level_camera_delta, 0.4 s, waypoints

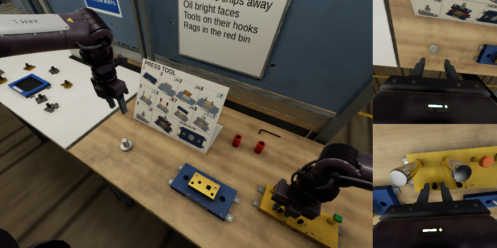R 310 617 170, 0 100 0, 85 0 -52, 28. L -251 445 474, 0 100 0, 86 0 -51, 49. Base. Camera 668, 0 75 66, 100 0 0

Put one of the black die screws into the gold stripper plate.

R500500500500500500472 L500500500 B500500500
